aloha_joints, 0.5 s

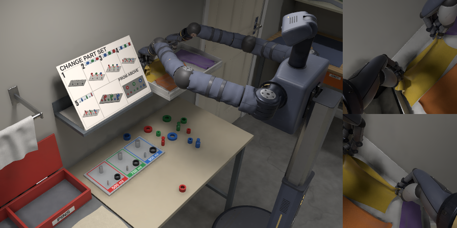R joints 81 13 -65 59 40 -67 41, 768 -70 457, 19 1 -98, 98 5 19, 0, tips 16 40 124, 21 51 126, 4 47 125, -12 47 122, -27 49 110. L joints 98 22 -100 57 85 -44 21, 769 109 460, 15 -6 -99, -93 34 -16, 0, tips 15 -45 122, 22 -56 126, 5 -54 125, -13 -48 122, -27 -50 109. Torso joints 899. Base. Camera -315 1376 1431, 46 -64 -62, -79 -61 4
[1.714, 0.382, -1.743, 1.001, 1.484, -0.767, 0.367, 0.00, 0.015, -0.045, 0.122, 0.022, -0.056, 0.126, 0.005, -0.054, 0.125, -0.013, -0.048, 0.122, -0.027, -0.050, 0.109, 1.415, 0.220, -1.133, 1.032, 0.693, -1.178, 0.716, 0.00, 0.016, 0.040, 0.124, 0.021, 0.051, 0.126, 0.004, 0.047, 0.125, -0.012, 0.047, 0.122, -0.027, 0.049, 0.110, 0.899, 0.000, 0.000, 0.000]

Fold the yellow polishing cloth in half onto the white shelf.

[1.666, 0.345, -1.735, 0.922, 1.474, -0.716, 0.337, 0.00, 0.020, -0.077, 0.103, 0.019, -0.033, 0.115, 0.005, -0.043, 0.119, -0.013, -0.049, 0.122, -0.027, -0.051, 0.109, 1.407, 0.191, -1.160, 0.938, 0.695, -1.097, 0.697, 0.00, 0.021, 0.078, 0.101, 0.018, 0.026, 0.113, 0.005, 0.035, 0.118, -0.012, 0.047, 0.122, -0.027, 0.049, 0.110, 0.900, 0.000, 0.000, 0.000]
